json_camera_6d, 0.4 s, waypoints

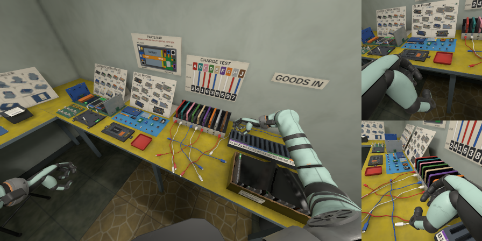R 283 58 621, -62 73 30, -41 -62 67, 6, tips 15 26 89, 15 52 90, 6 36 62. L -376 202 427, 54 51 68, 29 64 -71, 14, tips 14 -21 90, 14 -58 92, 5 -36 62. Base. Head -15 39. Camera 1455, 1 -74 -67
{"right": {"position": [0.283, 0.058, 0.621], "rotation": [-0.675, -0.294, -0.676, -0.407, -0.616, 0.674], "gripper": 0.006, "thumb": [0.015, 0.026, 0.089], "index": [0.015, 0.052, 0.090], "middle": [0.006, 0.036, 0.062]}, "left": {"position": [-0.376, 0.202, 0.427], "rotation": [0.791, -0.580, -0.194, 0.294, 0.638, -0.711], "gripper": 0.014, "thumb": [0.014, -0.021, 0.090], "index": [0.014, -0.058, 0.092], "middle": [0.005, -0.036, 0.062]}, "base": [0.000, 0.000, 0.000], "head": [-0.257, 0.676]}

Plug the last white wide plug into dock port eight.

{"right": {"position": [0.239, 0.106, 0.696], "rotation": [-0.617, -0.145, -0.774, -0.608, -0.536, 0.586], "gripper": 0.011, "thumb": [0.014, 0.023, 0.090], "index": [0.015, 0.056, 0.091], "middle": [0.005, 0.037, 0.063]}, "left": {"position": [-0.376, 0.202, 0.427], "rotation": [0.791, -0.579, -0.195, 0.293, 0.640, -0.710], "gripper": 0.014, "thumb": [0.014, -0.021, 0.090], "index": [0.014, -0.058, 0.092], "middle": [0.005, -0.036, 0.063]}, "base": [0.000, 0.000, 0.000], "head": [-0.260, 0.676]}
